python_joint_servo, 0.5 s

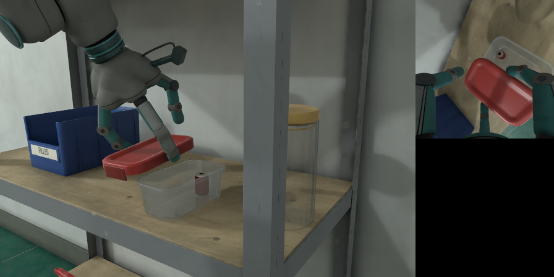R joints -31 19 81 41 -55 22 -100, 667 246 111, 52 -5 -85, -86 0 -52, 108, tips 0 -62 179, 56 31 179, -56 32 179. Camera 184 -218 265, 79 57 -23, 58 -81 -2
arm.servo_j([-0.542, 0.338, 1.412, 0.713, -0.952, 0.387, -1.743])
arm.gripper.move(0.108)
arm.move_thumb(0.000, -0.062, 0.179)
arm.move_index(0.056, 0.031, 0.179)
arm.move_middle(-0.056, 0.032, 0.179)

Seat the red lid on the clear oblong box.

arm.servo_j([-0.446, 0.240, 1.442, 0.842, -1.128, 0.331, -1.634])
arm.gripper.move(0.092)
arm.move_index(0.043, 0.029, 0.178)
arm.move_middle(-0.043, 0.029, 0.178)
